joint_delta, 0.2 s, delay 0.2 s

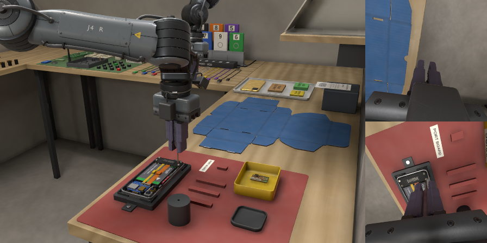R joints 23 16 -39 76 -80 -64 -152, 412 -125 77, 0 0 -100, 99 -11 0, 12. L joints 45 63 -92 117 -49 -29 40, 269 248 126, 0 -17 -99, -100 -1 0, 10. Torso joints 707. Base. Camera 754 -761 426, -42 83 -37, 89 45 -2

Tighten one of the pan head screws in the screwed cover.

R519513456495520531515488 L501500500501499500501501 B500500500
